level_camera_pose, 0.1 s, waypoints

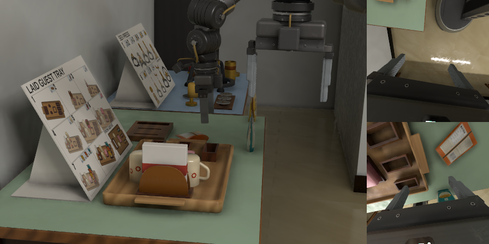R 76 435 1649, 7 100 -1, 18 0 98, 100. L 181 222 1000, 0 100 0, 97 0 -25, 110. Base. Camera 546, 0 27 96, 100 -2 0
R519609662507600499518500598100 L545556500500600500597500475110 B500500500

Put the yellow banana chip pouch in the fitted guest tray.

R530606686508600499518500598100 L545555500501600500597500475110
